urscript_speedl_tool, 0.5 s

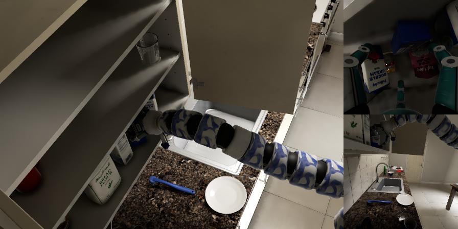R -258 1043 833, -64 57 51, -75 -61 -27, 125, tips 0 -71 147, 61 35 147, -61 35 147. Camera 1643, -10 77 63, 99 13 0

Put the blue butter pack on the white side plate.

speedl(in_tool([0.004, 0.019, 0.035, -0.03, -0.10, -0.20]), a=5)
rq_move(24)
set_thumb([0.000, 0.000, 0.000])
set_index([0.002, 0.000, -0.001])
set_middle([-0.002, 0.000, -0.001])
